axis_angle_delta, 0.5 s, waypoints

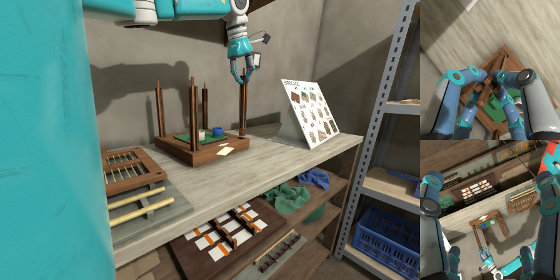R 368 -203 295, -15 62 -77, -39 68 62, 126, tips 0 -73 123, 72 0 123, 0 72 123, -72 0 123. L 583 516 257, 30 3 -95, 12 -99 1, 12, tips 0 13 122, 14 0 122, 0 -12 122, -14 0 123. Base. Head 55 16. Camera 131 77 215, 55 79 -28, 82 -57 0

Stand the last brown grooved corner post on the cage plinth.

right position: 0.0 0.0 0.0; thumb: 0.0 0.0 0.0; middle: 0.0 0.0 0.0
left position: 0.1 0.0 -0.8; rotation: 0.12 0.99 0.00 1.8; gripper: 0.0; thumb: -0.1 -1.1 -0.7; index: -1.1 0.0 -0.5; middle: -0.4 1.8 -1.1; ring: 1.8 0.0 -1.1
